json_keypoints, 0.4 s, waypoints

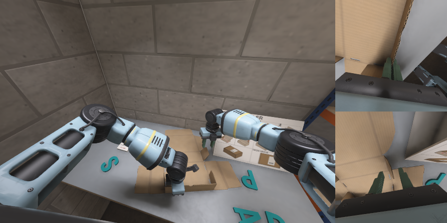R 551 -181 99, -11 -1 -99, 18 -98 -1, 40. L 318 -2 56, 0 -1 -100, -98 -20 0, 3. Base. Camera 93 11 660, 81 9 -58, 11 -99 0
{"right": {"points": [564.3, -180.0, 218.7, 545.7, -151.7, 99.7, 556.6, -211.0, 99.1]}, "left": {"points": [317.3, -1.4, 175.7, 306.5, -4.7, 55.7, 328.8, -0.2, 55.7]}, "base": [0.0, 0.0, 0.000]}

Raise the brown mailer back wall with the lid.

{"right": {"points": [562.7, -162.6, 178.4, 544.3, -134.8, 59.2, 554.2, -194.3, 59.1]}, "left": {"points": [318.8, -0.1, 163.8, 308.6, -2.9, 43.8, 328.5, 1.5, 43.8]}}
